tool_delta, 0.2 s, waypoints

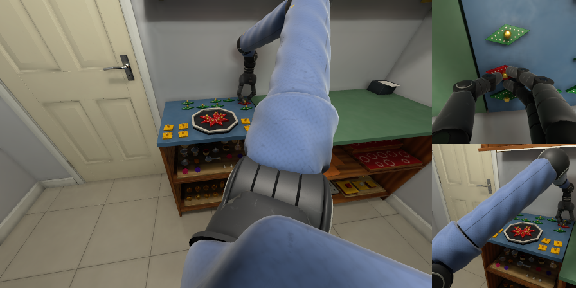R 200 459 1042, 0 100 1, -100 0 1, 3, tips 0 -14 177, 15 13 179, -15 9 178. Base. Head -64 39. Camera 1271, 0 63 77, 100 0 0

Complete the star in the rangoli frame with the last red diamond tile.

R500499503500500500497t500504498i500496499m500500499 B500500500
